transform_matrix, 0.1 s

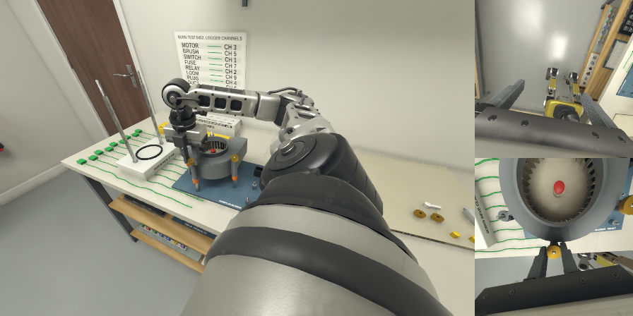R 381 -406 154, 0 0 -100, -99 -16 0, 25. L 300 164 442, 0 0 -100, 0 -100 0, 110. Base. Head -66 38. Camera 75 -79 493, 32 -72 -62, -91 -41 0
right matrix: 0.164 -0.986 0.003 0.381 -0.986 -0.164 -0.001 -0.406 0.002 -0.003 -1.000 0.154; gripper: 0.025
left matrix: 1.000 0.001 0.000 0.300 0.001 -1.000 -0.001 0.164 0.000 0.001 -1.000 0.442; gripper: 0.110
base: 0.000 0.000 0.000
head: -1.153 0.662

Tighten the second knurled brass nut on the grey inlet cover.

right matrix: -0.332 -0.943 0.002 0.380 -0.943 0.332 -0.002 -0.405 0.001 -0.003 -1.000 0.155; gripper: 0.000
left matrix: 1.000 0.001 0.000 0.299 0.001 -1.000 -0.001 0.164 0.000 0.001 -1.000 0.442
head: -1.152 0.662
